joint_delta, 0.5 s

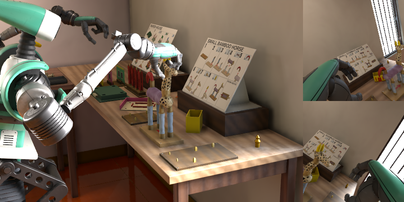R joints 130 97 -85 124 95 -52 24, 494 -301 325, 40 31 -86, 88 14 46, 39, tips 15 20 124, 24 74 125, 6 74 125, -10 40 66, -22 39 59. L joints 78 114 -35 124 135 -45 4, 432 286 363, 30 -47 -83, -87 22 -44, 39, tips 15 -20 124, 24 -74 125, 6 -74 125, -10 -41 66, -21 -39 60. Torso joints 164. Base. Camera -84 -1596 635, 36 89 -28, 93 -38 -3

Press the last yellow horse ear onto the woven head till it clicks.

R529587475546433484624501t500500500i500500500m500499500r500500500l500500500 L500500500500500500500499t500500500i500500500m500501500r500500500l500500500 B500500500
